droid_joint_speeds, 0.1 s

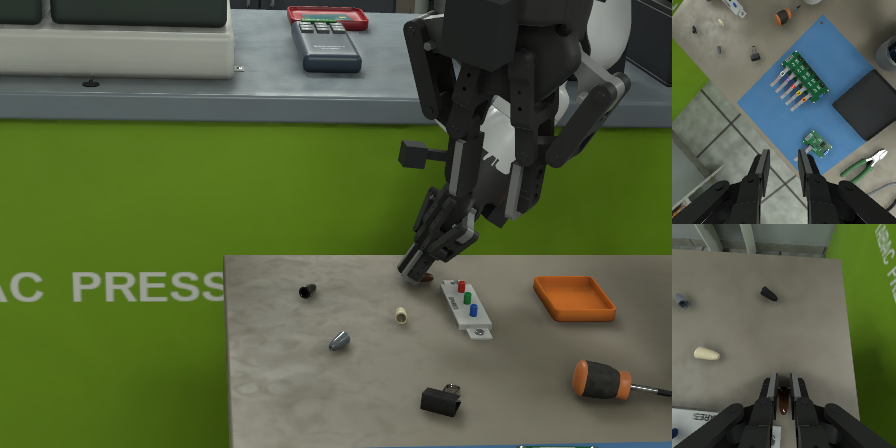R joints -68 41 -2 136 -101 30 176, 340 -571 29, 53 8 -85, 16 -99 0, 13. L joints 50 16 8 85 -10 71 89, 371 -26 322, 2 -18 -98, -78 61 -13, 31. Camera 493 597 525, -5 -93 -36, -100 3 5

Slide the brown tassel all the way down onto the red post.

[-0.04, -0.11, -0.11, -0.11, 0.52, -0.17, -0.75, 1.00, -0.08, 0.10, -0.06, -0.04, -0.18, -0.08, 0.16, 0.64]
